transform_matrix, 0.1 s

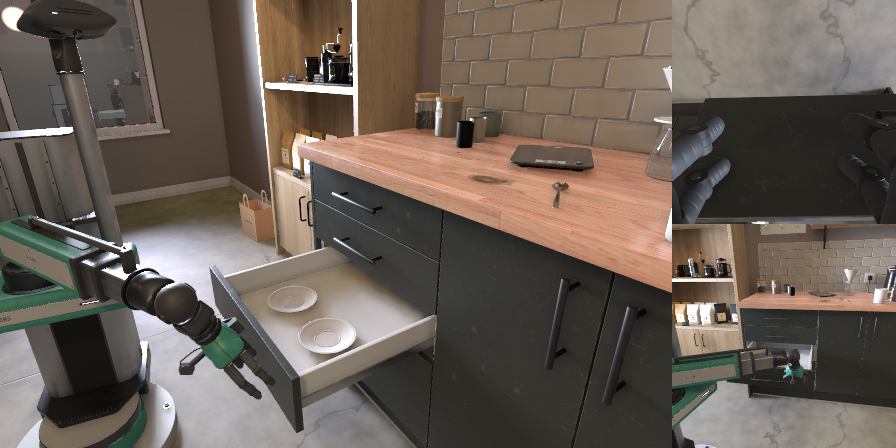R 504 468 541, -8 49 -87, -98 -17 -1, 90, tips 18 -53 147, 18 53 146, -18 53 147, -18 -53 146. Camera 1229 396 1149, -87 33 -36, 36 93 -3
matrix: 0.153 -0.985 -0.082 0.504 -0.853 -0.173 0.493 0.468 -0.500 -0.006 -0.866 0.541; gripper: 0.090; thumb: 0.018 -0.053 0.147; index: 0.018 0.053 0.146; middle: -0.018 0.053 0.147; ring: -0.018 -0.053 0.146

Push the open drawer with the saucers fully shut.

matrix: 0.147 -0.985 -0.092 0.502 -0.853 -0.173 0.493 0.473 -0.501 0.007 -0.865 0.541; index: 0.018 0.053 0.147; ring: -0.018 -0.053 0.147
